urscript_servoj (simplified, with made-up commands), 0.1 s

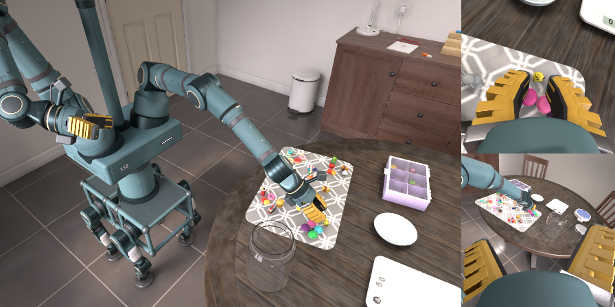R joints 26 -20 -4 140 77 54 29, 400 -250 375, 77 59 -24, 64 -66 40, 87. L joints -20 78 -32 52 142 -17 69, 850 113 48, 72 19 -67, 32 -94 7, 24. Torso joints 21. Camera 1011 -556 784, -48 62 -62, 79 61 0
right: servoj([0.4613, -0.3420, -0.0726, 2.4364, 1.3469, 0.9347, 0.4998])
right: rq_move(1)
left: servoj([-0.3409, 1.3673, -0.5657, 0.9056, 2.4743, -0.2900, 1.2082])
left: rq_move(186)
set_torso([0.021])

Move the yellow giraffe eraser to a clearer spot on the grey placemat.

right: servoj([0.4608, -0.3415, -0.0718, 2.4363, 1.3475, 0.9338, 0.4997])
left: servoj([-0.3262, 1.3751, -0.5504, 0.8794, 2.4742, -0.3021, 1.1931])
left: rq_move(191)
